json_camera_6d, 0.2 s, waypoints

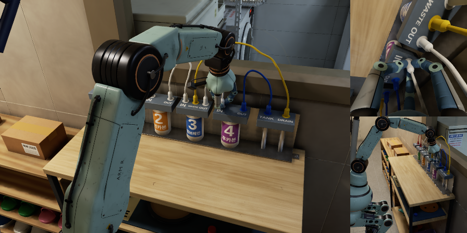R 155 -44 1024, 16 62 77, 31 -77 56, 8, tips 0 -10 143, 10 8 144, -9 10 145. Base. Camera 718, -5 -82 -57
{"arm": {"position": [0.155, -0.044, 1.024], "rotation": [-0.937, -0.147, 0.317, 0.310, -0.769, 0.559], "gripper": 0.008, "thumb": [0.000, -0.010, 0.143], "index": [0.010, 0.008, 0.144], "middle": [-0.009, 0.010, 0.145]}, "base": [0.000, 0.000, 0.000]}

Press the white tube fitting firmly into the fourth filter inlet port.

{"arm": {"position": [0.157, -0.050, 1.022], "rotation": [-0.937, -0.145, 0.318, 0.312, -0.759, 0.571], "gripper": 0.034, "thumb": [0.000, 0.017, 0.124], "index": [-0.024, -0.014, 0.113], "middle": [0.026, -0.016, 0.110]}, "base": [-0.001, 0.000, -0.001]}
